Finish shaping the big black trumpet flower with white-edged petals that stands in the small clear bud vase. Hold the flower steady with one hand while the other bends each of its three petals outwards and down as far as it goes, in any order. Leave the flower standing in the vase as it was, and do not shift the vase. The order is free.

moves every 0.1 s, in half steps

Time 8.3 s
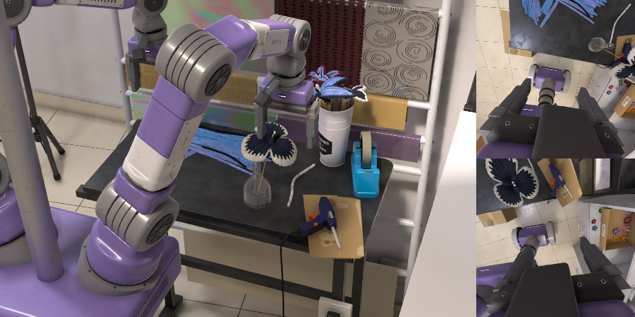C537 R513731574500600500593500464094e476650513 L444731624500600500593500464094e381655586

R500500500500500500460 L500500500500500500460
R499500506501502502460 L509514498502506493460
R498502517504504502460 L522534496505514481460
R495504526505504504500 L529544495508520474500
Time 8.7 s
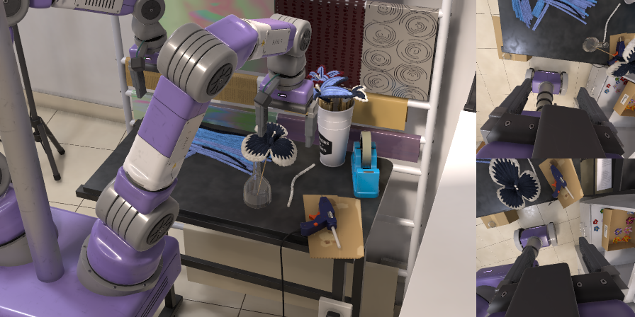C537 R513731577499600502593502462082e476650514 L447736623509600502590493457086e380655586

R494504532506504505460 L530544493509522473500
R495506536506504505460 L531540491512520473460
R497506535505504504460 L531538491512520473460
R496506534505506504460 L530536490512522473471
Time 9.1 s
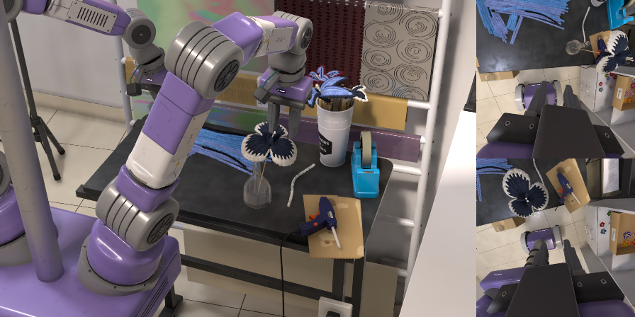C537 R512732584496600506591506459025e478651518 L454745621530595508579480442028e377655587

R494508535507506502468 L528536491512520473500
R494508535508504504500 L531534491515520473500
R496508534506504505500 L530532493516520475500
R497510532505506504500 L530532493517522477500
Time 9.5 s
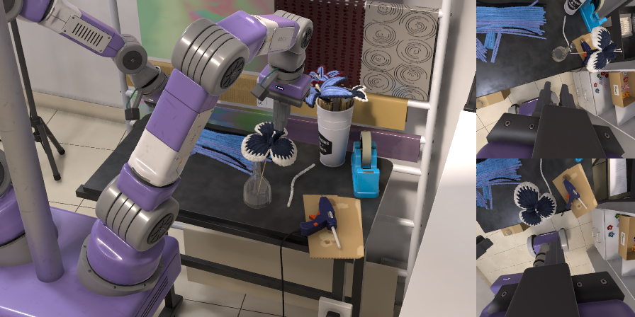C537 R510734592493599511589511456000e481652522 L460753619549587512564474428021e376656590

R496510534505506504500 L530534493517522477500
R496510534506504505500 L531534494517520477500
R496510534508504504500 L531534494517520477500
R497510532507506502500 L531534494520520477500
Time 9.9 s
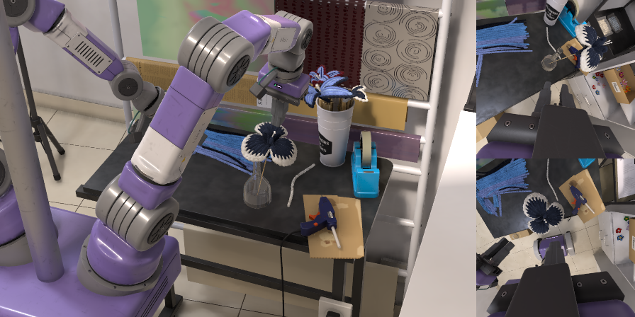C537 R510736598491598515587515454000e483654526 L466759618563577514549474417021e380660594

R496510534505506504500 L528536494521518479500
R496512534506504505500 L530534493521518479500
R497514532506504505500 L531534494523518477500
R496514531505504504500 L532532496524516479500
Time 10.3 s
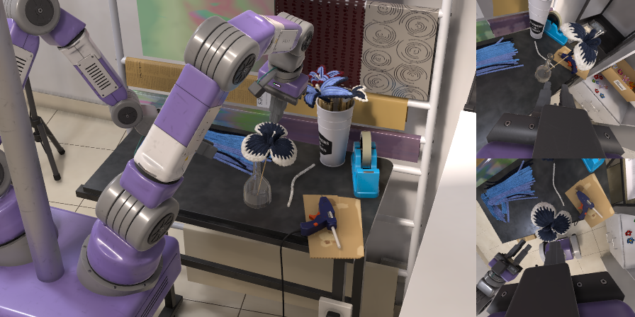C537 R509738605488597520585520451000e485656530 L473767617576562516533482407021e390667598

R494512532507504502500 L532530496524514479500
R496512531508506504500 L530526497526512478500
R496512528506506505500 L527526499526510478500
R497510522505504504500 L528522501527510479500
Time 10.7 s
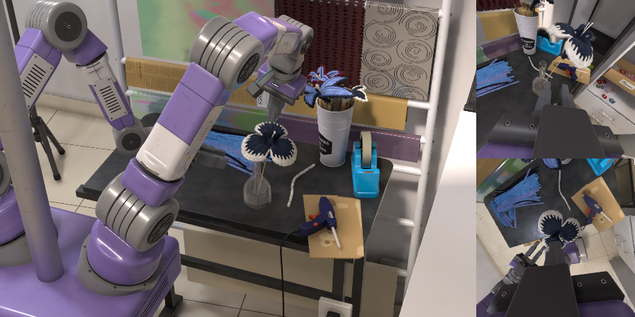C537 R508742613486596525582526449000e486657534 L480774616588544518521498402021e401677602

R497508520505504504500 L528518504527508479500
R499504511505504504500 L528514504529506478500
L526512505529504478500
L522508503527502479500e537552502
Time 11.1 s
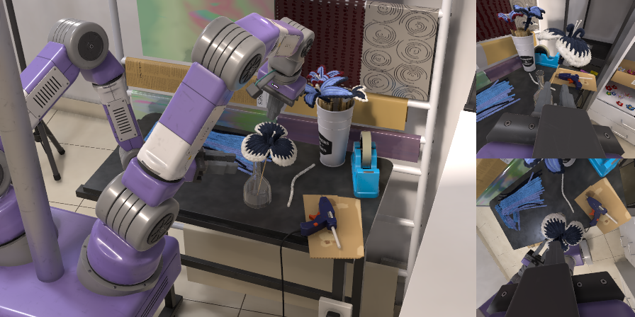C537 R507742615485595528580528448000e487658535 L486777617594525522518516403021e409689604

L516506505525500481500e533548500
L515504503524498482500
L512504503521498484500
L508504501514498489500
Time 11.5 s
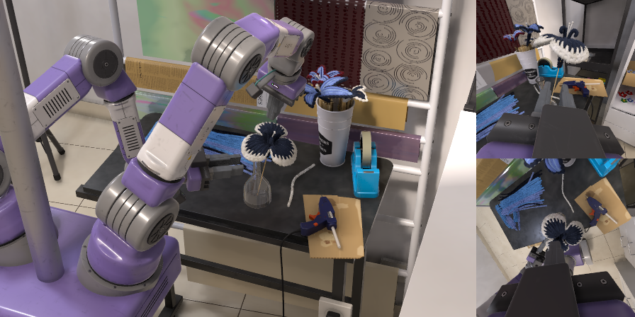C537 R507742615485595528581528448000e487658535 L489778618596509525522530407021e415699605

hold
hold
L503500500
L526506505
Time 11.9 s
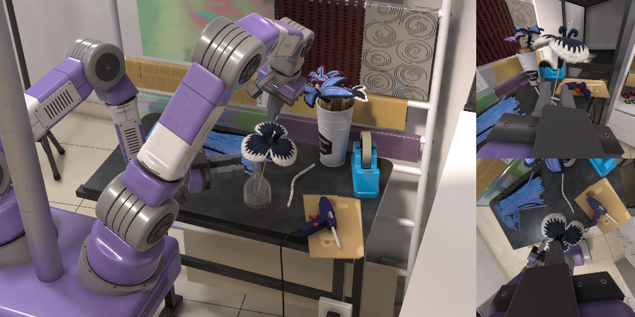C537 R507742615485595528581528448000e487658535 L490778618596508526523531408021e416701605

L550510510
L559508511
L555506513
L547504512500500500500
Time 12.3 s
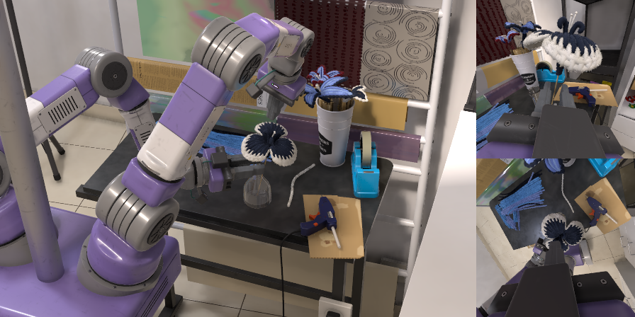C537 R507742615485595528581528448000e487658535 L503780621596507526522531408021e420705603

L534502509
L518502504
hold
L500500500
L500500500500500500479
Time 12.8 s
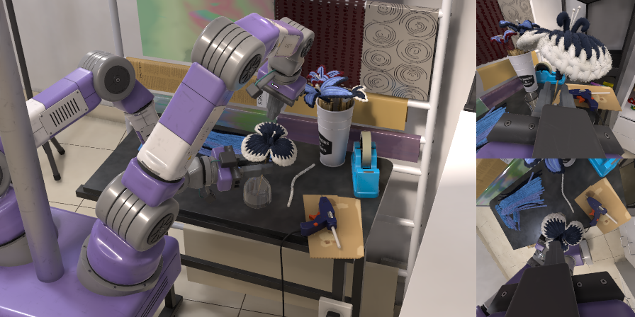C537 R507742615485595528581528448000e487658535 L506780622596508526522531408021e421707602

hold
hold
hold
hold
hold
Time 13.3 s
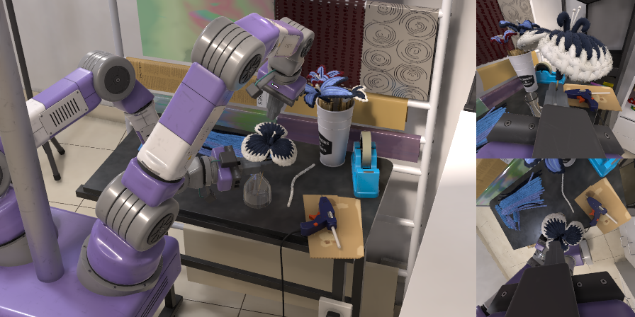C537 R507742615485595528581528448000e487658535 L506780621596508526522531408002e421707602

hold
hold
R505512524
R510524546
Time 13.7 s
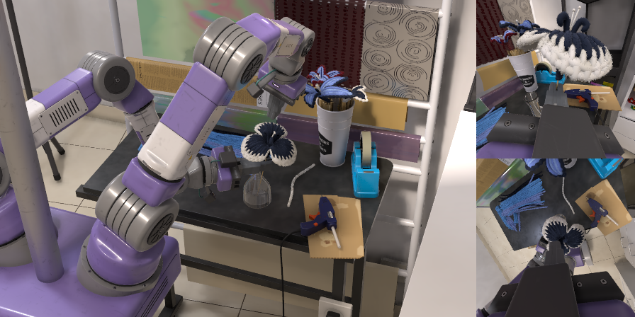C537 R508744618485595528581528448000e488659537 L506780621596508526522531408001e421707602

R504536552
R497542542
R493544530
R494544522
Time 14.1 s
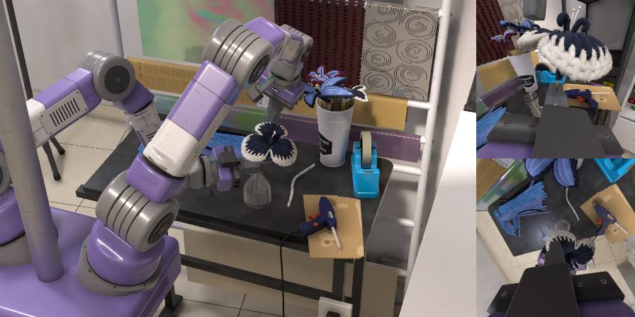C537 R508752626485595528581528448000e491665546 L506780621596508526522531408001e421707602

R496534521
R496524521
R495522516
R497522512 L500500503
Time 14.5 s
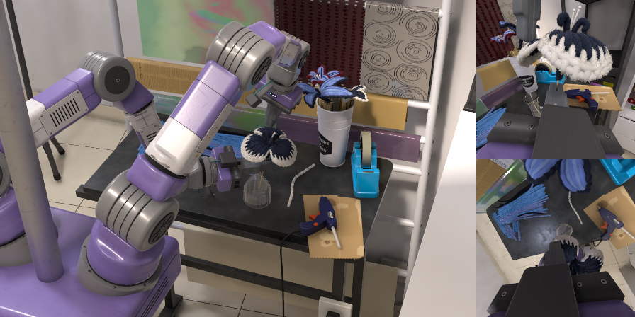C537 R507758631485595528581528448000e492669551 L506780621596507526522531408001e421707602

R497518510
R499512506
R499502506
R500492507
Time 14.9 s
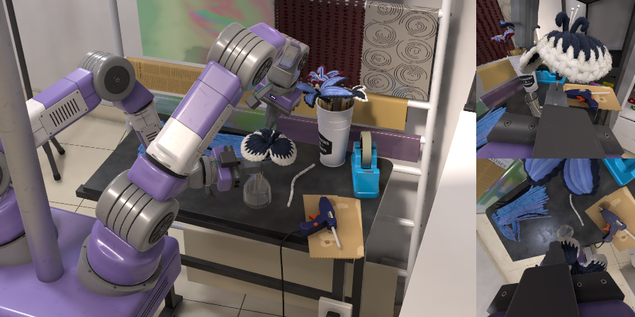C537 R506760632485595528581528448000e492670553 L506780622596508526522531408001e421707602

R498470504
R490450493
R463448468
R439460443
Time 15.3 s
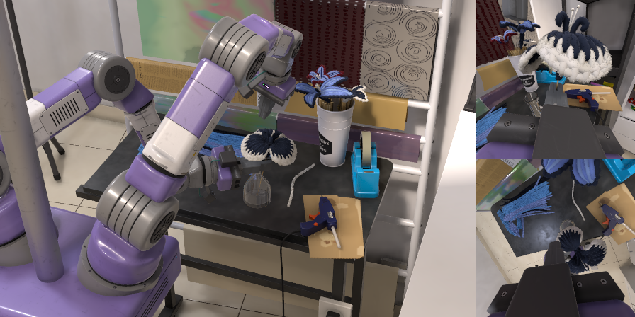C537 R501751628485595528581528448000e489665549 L506780622596508526522531408001e421707602

R442484424
R459506413
R485524421
R503534438
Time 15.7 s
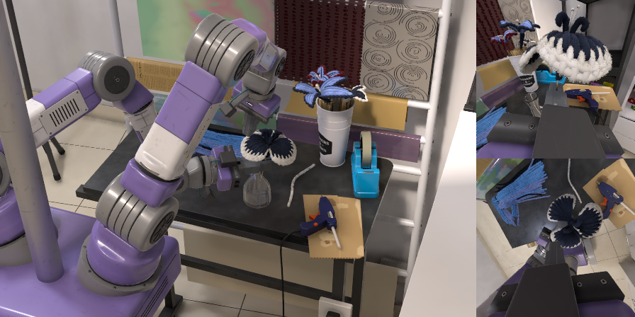C537 R494753611485595529581528448000e485657535 L506780622596508526522531408001e421707602

R503538468
R497538492
R491532502
R487526503
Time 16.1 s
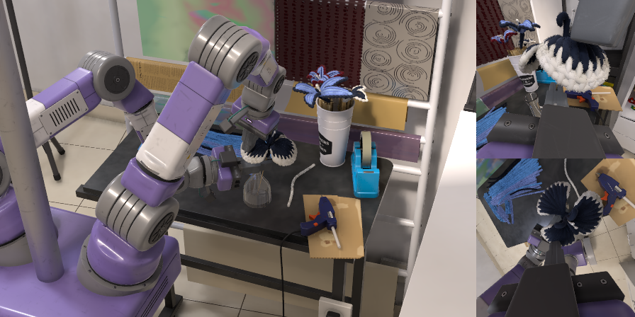C537 R493760608485595528581529448000e486658535 L506780622596508526522531408001e421707602

R488524504
R491522504
R494518505
R497512502
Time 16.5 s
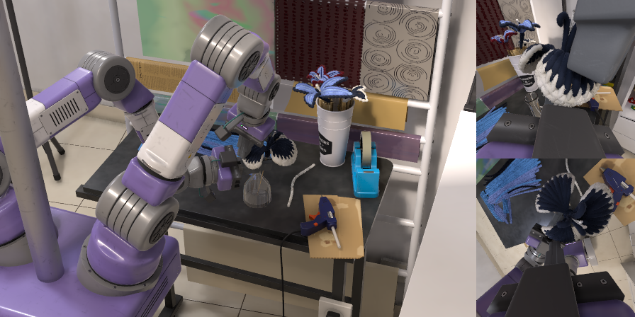C537 R490764609485595528581529448000e487659538 L506780622596508526522531408001e421706602

R494502499
R492494493
R498478481
R513464465
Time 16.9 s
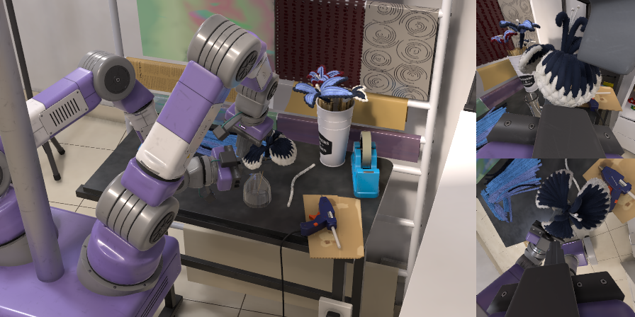C537 R490761606485595528581528448000e486657535 L506780622596508526522531408001e421707602

R545466453
R576478454
R596494477
R595504506
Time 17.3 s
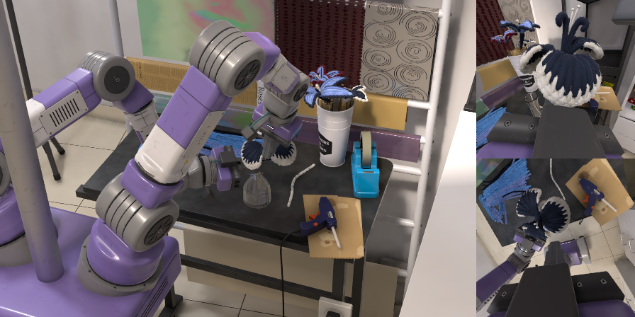C537 R507757599485595528581529448000e487657529 L506780622596508526522531408001e421707602

R572506535
R546508550
R520518543
R507530522
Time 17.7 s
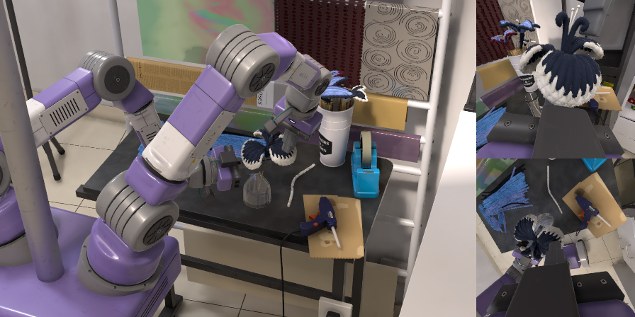C537 R516760607484595528581529448000e493663537 L506780622596508526522531408001e421707602

R505532506
R507528502
R502526503
R501524504
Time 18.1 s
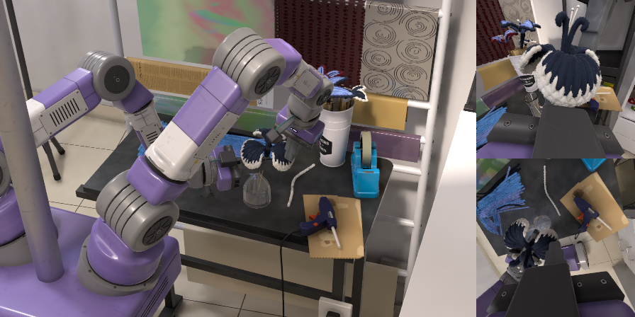C537 R517767608485595528581528448000e495666540 L506780622596507526523531408001e421707602

R500518503
R500512503
R504504499
R508496494
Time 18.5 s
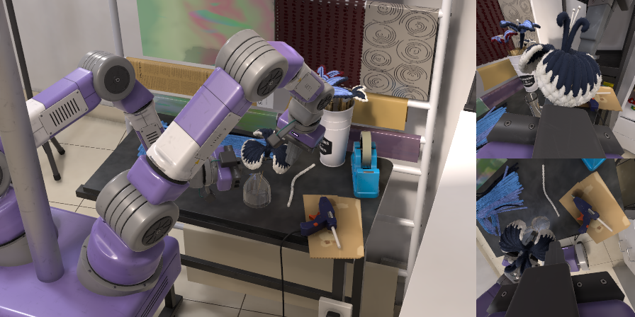C537 R518769608485595528581528448000e497667541 L506780622596508526522531408001e421707602

R512476486
R515454481
R513438477
R510432480
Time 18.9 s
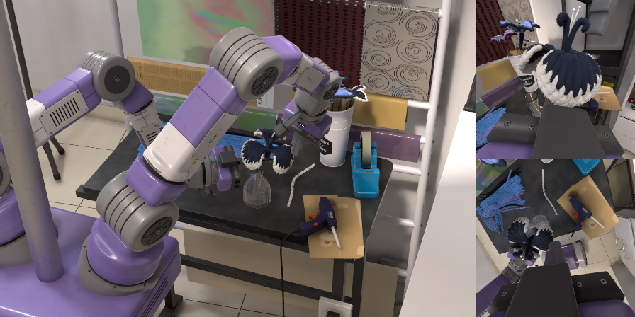C537 R521758604485595528581528448000e494664536 L506780622596508526522531408001e421707602

R505438486
R501452492
R499474496
R499492498
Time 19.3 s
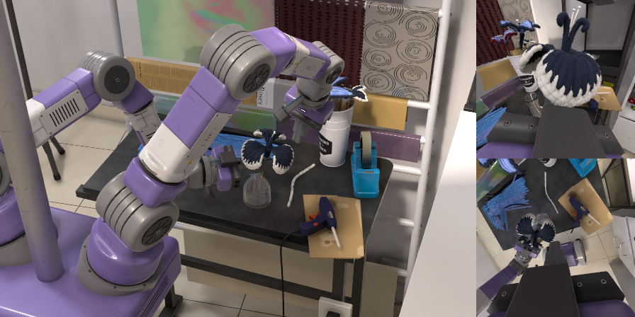C537 R521750602485595528581528448000e491660531 L506780622596508526522531408001e421707602

hold
hold
L500500500500500500519
hold
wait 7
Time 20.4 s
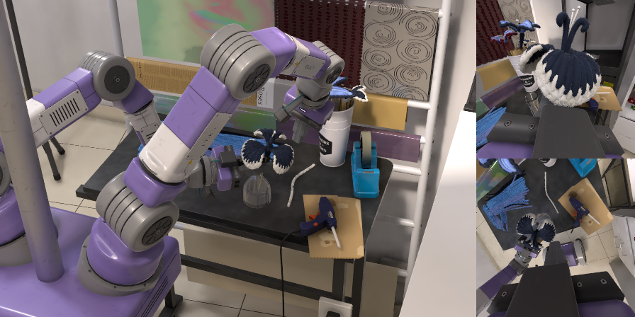C537 R521750602485595528581528448000e491660531 L506780622596508526522531408020e421707602

hold
R502494496500500500540 L490500497
R505482486500500500540 L475498494
R508466474500500500540 L453496488
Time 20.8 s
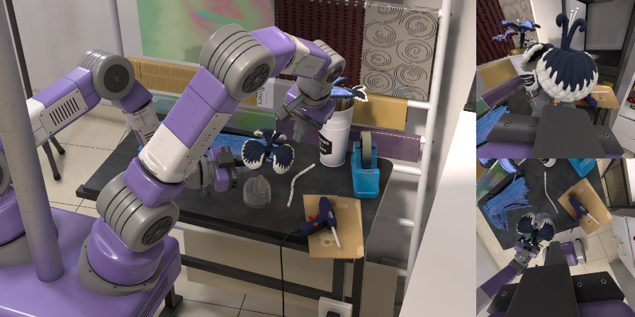C537 R522748601485595528581528448000e490659530 L503780621596508526522531408020e420706602

R511450461500500500540 L434494483
R513440455500500500540 L419494479500500500540
R515438453500500500540 L409492476500500500540
R514448459500500500540 L415492477500500500540e479484511
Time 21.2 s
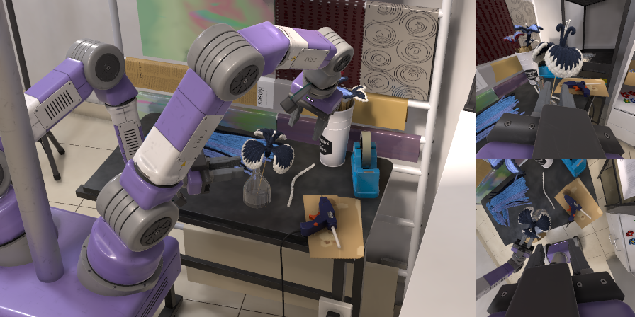C537 R524736592485595528581528448055e486655523 L486779616596508526522531408027e415701606

R510462470500500500539 L431494482500500500540e484490509
R507478482 L456496488502502499540e489496509
R502492493 L479498496500500497538e495502506
L494502499499500498500e502502499
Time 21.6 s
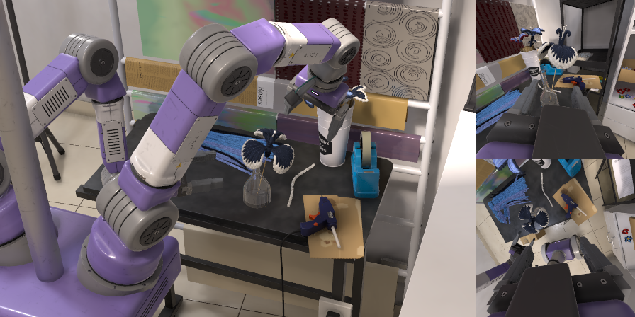C537 R526730587485595529581528448094e484653519 L476778614596508526522531408067e413699607

R500500500 Le502500499
hold
hold
hold
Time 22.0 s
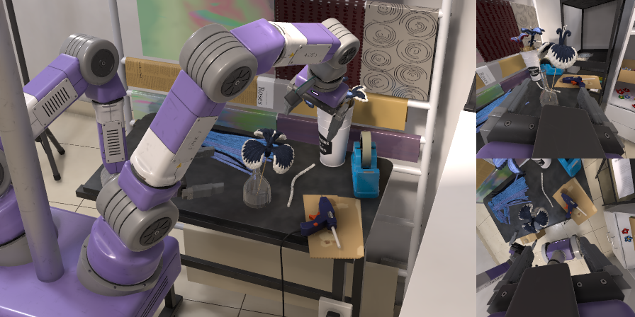C537 R526730587485595528581528448094e484654519 L476778614596507526522531407094e413699607

hold
hold
hold
hold
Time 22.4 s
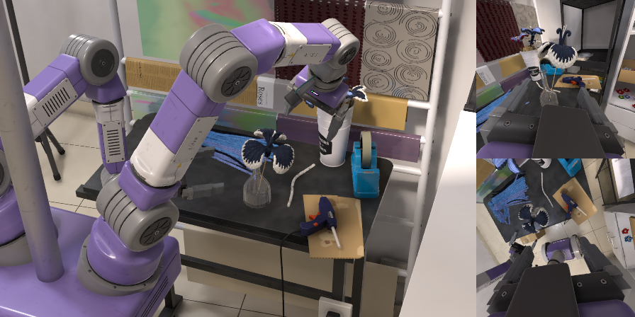C537 R526730587485595528581528448094e484654519 L476778614596507526522531407094e413699607

hold
hold
hold
hold
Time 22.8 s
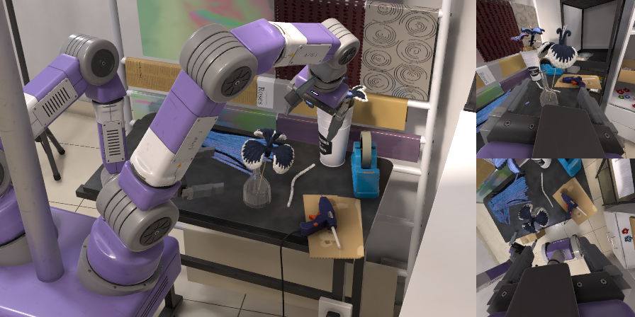C537 R526730587485595528581528448094e484654519 L476778614596507526522531407094e413699607

done
